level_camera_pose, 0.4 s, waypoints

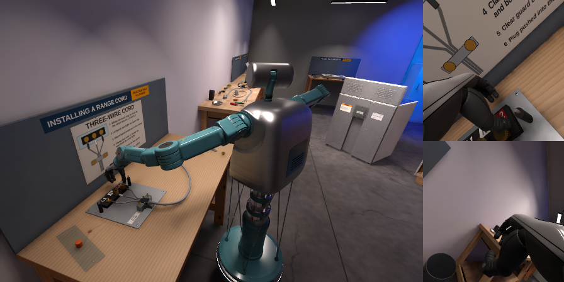R 440 592 1549, -45 76 47, -39 -64 66, 18, tips 17 23 106, 17 70 108, 6 44 75. L -468 671 847, 1 100 1, 96 0 -29, 49, tips 18 -9 125, 24 -73 125, 6 -72 126. Base. Camera 723, 2 45 90, 100 -4 0
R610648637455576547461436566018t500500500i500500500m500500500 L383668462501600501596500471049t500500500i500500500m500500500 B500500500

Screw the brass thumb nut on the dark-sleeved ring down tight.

R610648637455576547461436566019 L389668457500600500595500470026t485478496 B500500499
